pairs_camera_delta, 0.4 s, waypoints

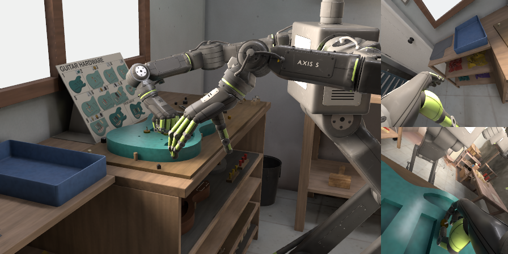R -80 31 1416, -1 96 29, 84 17 -52, 8, tips 17 30 106, 18 62 107, 6 43 71, -9 41 63, -21 39 57. L 24 48 914, -1 96 29, 99 -3 14, 96, tips 15 12 123, 21 -106 124, 4 -106 125, -13 -107 122, -28 -104 102. Base. Camera 496, 1 -96 -29

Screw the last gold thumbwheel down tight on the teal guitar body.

R: position x=+0 y=+1 z=+0 rotation rx=-0.1 ry=+26.6 rz=+8.0 grip=-8 thumb thumb_x=+1 thumb_y=+5 thumb_z=-2 index index_x=+1 index_y=-7 index_z=-2 middle middle_x=+0 middle_y=+0 middle_z=-5 ring ring_x=+0 ring_y=+1 ring_z=-4 little little_x=+1 little_y=+1 little_z=-3 | L: position x=+0 y=+0 z=+0 | base forward=+0 left=+0 turn_left=+0.0
